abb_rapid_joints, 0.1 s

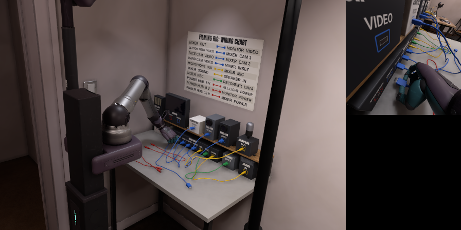R joints -36 78 -5 60 -47 53 163, 650 220 24, 41 8 -91, 6 -100 -6, 6, tips 20 32 107, 18 62 108, 6 45 63, -10 41 58, -20 38 54. Torso joints 786. Base. Camera -591 -1021 858, 66 67 -34, 72 -69 5
MoveAbsJ [-35.6,78.2,-4.7,59.8,-46.9,53.3,162.9], vmax, fine, tool0;
g_MoveTo 6.3;
Set_thumb [19.7,32.0,106.8];
Set_index [18.2,62.1,108.2];
Set_middle [6.1,44.5,63.0];
Set_ring [-10.2,41.3,57.5];
Set_little [-20.4,38.1,54.3];
Set_torso [785.8];
Set_base [0.0,0.0,0.0];

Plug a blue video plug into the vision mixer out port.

MoveAbsJ [-35.1,80.4,-5.3,55.2,-46.7,54.6,162.2], vmax, fine, tool0;
g_MoveTo 0.0;
Set_thumb [21.6,58.7,88.2];
Set_index [23.9,34.4,88.4];
Set_middle [6.1,44.0,63.3];
Set_ring [-10.0,41.5,57.1];
Set_little [-19.5,38.0,54.6];
